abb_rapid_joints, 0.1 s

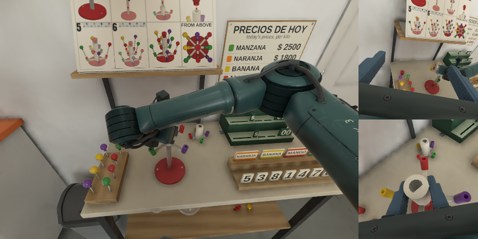R joints 102 1 -101 99 -121 108 124, 487 -5 194, 67 -39 -63, -51 -86 0, 33. L joints 25 67 58 137 -76 93 28, 287 322 467, 89 -38 -23, -38 -92 5, 110. Torso joints 374. Base. Head -5 35. Camera 117 -7 499, 81 -7 -58, -8 -100 0
T_ROB_R: MoveAbsJ [101.6,1.4,-101.5,98.7,-121.2,107.6,123.6], vmax, fine, tool0;
T_ROB_R: g_MoveTo 33.2;
T_ROB_L: MoveAbsJ [25.4,67.1,58.2,137.4,-75.9,93.3,28.3], vmax, fine, tool0;
T_ROB_L: g_MoveTo 110.0;
Set_torso [374.0];
Set_base [0.0,0.0,0.0];
Set_head [-4.7,35.2];

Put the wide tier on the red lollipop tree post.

T_ROB_R: MoveAbsJ [101.6,1.1,-102.7,98.7,-121.1,106.7,124.4], vmax, fine, tool0;
T_ROB_R: g_MoveTo 24.4;
T_ROB_L: MoveAbsJ [25.3,67.0,58.2,137.4,-75.9,93.3,28.2], vmax, fine, tool0;
Set_base [-0.1,-0.1,0.0];
